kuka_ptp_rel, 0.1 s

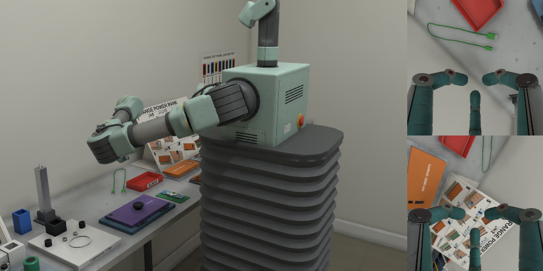R joints 42 32 -42 132 71 -134 104, 531 -176 214, 71 0 -70, 70 0 71, 35, tips 0 -26 133, 22 13 132, -22 13 133. L joints 66 26 -69 99 80 -107 87, 599 95 159, 45 -6 -89, -87 19 -46, 27, tips 0 21 132, 18 -11 132, -19 -11 132. Torso joints 386. Base. Camera -464 1117 679, 52 -81 -29, -84 -54 0

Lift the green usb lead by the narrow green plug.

R: PTP_REL {A1 0.37, A2 0.06, A3 0.08, A4 0.13, A5 0.79, A6 -0.56, A7 0.51}
R: GRIP(35.2)
L: PTP_REL {A1 -0.25, A2 -2.71, A3 -0.50, A4 -7.21, A5 1.83, A6 0.42, A7 -4.74}
